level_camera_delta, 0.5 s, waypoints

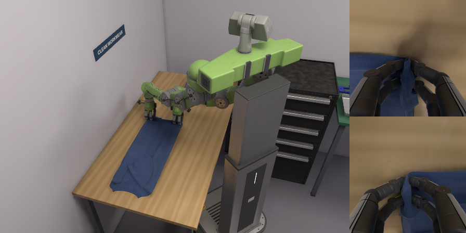R -32 1328 1546, -2 100 -5, -30 -6 -95, 1, tips 18 -9 147, 18 8 145, -18 10 144, -18 -9 145. L -228 1327 1607, -2 100 -4, 31 5 95, 3, tips 19 8 148, 18 -11 147, -18 -16 146, -18 5 148. Base. Camera 1344, -3 63 77, 100 4 0

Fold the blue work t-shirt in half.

R500504500500500500499t500525486i500470482m500473485r500528484 L500505497500500500497t500473485i500536479m500532483r500469479 B500500500
